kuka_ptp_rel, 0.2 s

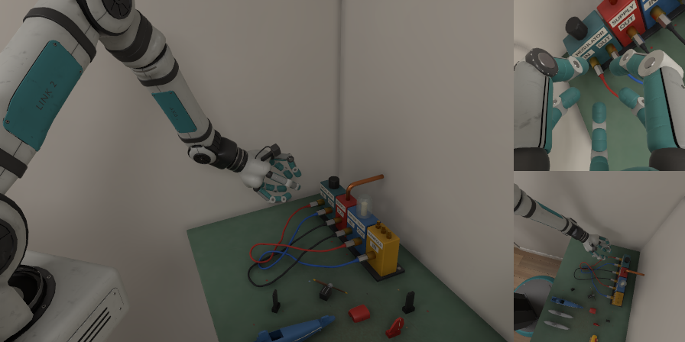R joints 3 49 102 79 -41 144, 693 -192 155, 44 -66 -61, -33 51 -80, 47, tips 0 -32 147, 30 -10 146, 18 25 146, -19 25 146, -30 -10 146. Torso joints 794. Base. Camera -115 -428 662, 81 33 -48, 32 -94 -9

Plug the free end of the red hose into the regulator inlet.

PTP_REL {A1 -1.38, A2 -5.33, A3 6.75, A4 -2.01, A5 -2.09, A6 3.29}
GRIP(68.6)
SET_thumb({thumb_x 0.0, thumb_y -7.1, thumb_z 0.0})
SET_index({index_x 6.5, index_y -2.4, index_z -0.1})
SET_middle({middle_x 4.1, middle_y 6.4, middle_z -0.2})
SET_ring({ring_x -4.2, ring_y 5.3, ring_z -0.1})
SET_little({little_x -6.5, little_y -2.9, little_z -0.1})
